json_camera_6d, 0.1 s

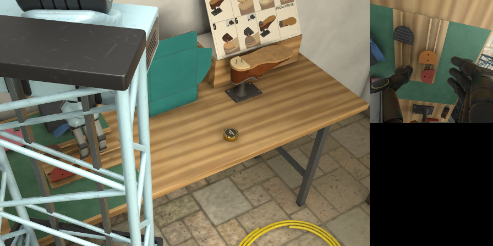R -320 56 1377, -2 75 66, 60 54 -59, 89, tips 0 -58 176, 30 54 178, 0 55 178, -30 55 178. Base. Camera 1095, 2 -74 -67
{"arm": {"position": [-0.320, 0.056, 1.377], "rotation": [0.802, -0.382, 0.460, 0.598, 0.541, -0.592], "gripper": 0.089, "thumb": [0.000, -0.058, 0.176], "index": [0.030, 0.054, 0.178], "middle": [0.000, 0.055, 0.178], "ring": [-0.030, 0.055, 0.178]}, "base": [0.000, 0.000, 0.000]}

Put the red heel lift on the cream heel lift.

{"arm": {"position": [-0.368, 0.094, 1.379], "rotation": [0.860, -0.326, 0.394, 0.510, 0.584, -0.631], "gripper": 0.089, "thumb": [0.000, -0.057, 0.176], "index": [0.030, 0.054, 0.178], "middle": [0.000, 0.055, 0.178], "ring": [-0.030, 0.054, 0.178]}, "base": [0.000, 0.000, 0.000]}
